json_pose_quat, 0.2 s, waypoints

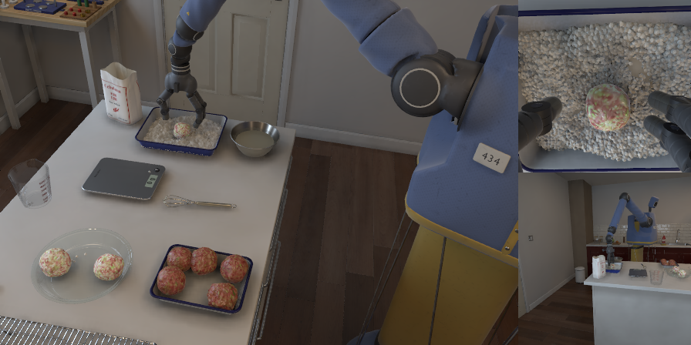R 11 -1025 976, 4 1 -100, -34 94 0, 94, tips 0 -59 176, 15 57 178, -15 57 179. Base. Camera 1088 -61 1890, -67 -40 -62, -55 83 6
{"arm": {"position": [0.011, -1.025, 0.976], "rotation": [0.023, -0.175, 0.984, 0.003], "gripper": 0.094, "thumb": [0.000, -0.059, 0.176], "index": [0.015, 0.057, 0.178], "middle": [-0.015, 0.057, 0.179]}, "base": [0.000, 0.000, 0.000]}

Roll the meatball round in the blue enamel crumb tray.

{"arm": {"position": [0.014, -1.025, 0.978], "rotation": [-0.069, -0.136, 0.988, -0.011], "gripper": 0.095, "thumb": [0.000, -0.060, 0.177], "index": [0.015, 0.058, 0.178], "middle": [-0.015, 0.058, 0.179]}}
